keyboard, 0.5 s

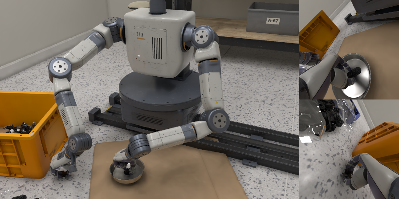R -401 867 942, -1 97 26, -100 0 -3, 30, tips 15 24 124, 24 69 125, 6 68 125, -10 40 66, -21 39 60. L -124 852 943, -1 100 1, 71 1 -71, 13, tips 15 -26 125, 15 -65 126, 6 -43 74, -10 -40 66, -21 -39 60. Base. Camera 885, -2 48 88, 100 3 0

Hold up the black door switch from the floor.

R> x15 thumb 0 6 0 index 0 -8 0 middle 0 -8 0 L> s1 x13 thumb 0 -3 -2 index 1 6 -2 middle 0 0 -4 ring 0 0 -4 little 1 0 -3
